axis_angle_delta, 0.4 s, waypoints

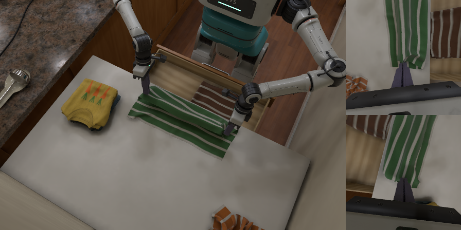R 524 -192 884, 25 14 -96, 95 15 27, 2. L 528 217 891, 25 -8 -96, -97 -10 -24, 2. Base. Camera 1093 274 2121, -38 -22 -90, -49 87 0

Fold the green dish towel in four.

right position: 3.1 0.0 -2.7; rotation: -0.06 -1.00 0.03 3.1; gripper: 0.0
left position: 3.4 0.1 -3.1; rotation: 0.12 -0.99 -0.01 3.0; gripper: 0.0
base: 0.0 0.0 0.0
